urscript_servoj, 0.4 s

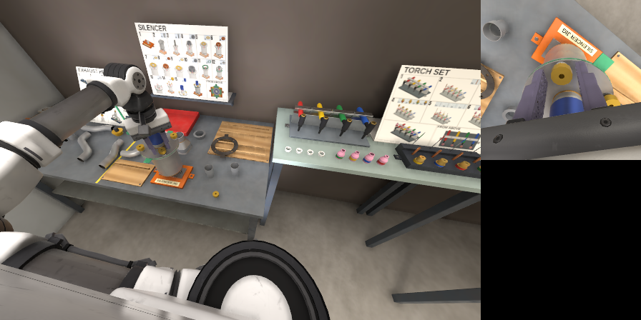R joints -99 110 85 100 70 91 -51, 583 358 221, 0 0 -100, -75 67 0, 35. Torso joints 560. Base. Head 11 49. Camera 247 16 609, 65 13 -75, 20 -98 0
servoj([-1.7242, 1.9149, 1.4846, 1.7465, 1.2166, 1.5942, -0.8820])
rq_move(175)
set_torso([0.560])
set_base([0.000, 0.000, 0.0000])
set_head([0.1994, 0.8476])

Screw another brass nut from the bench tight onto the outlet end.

servoj([-1.7102, 1.8927, 1.5019, 1.7345, 1.2406, 1.5886, -1.4084])
rq_move(255)
set_base([0.000, 0.000, -0.0002])
set_head([0.1980, 0.8477])
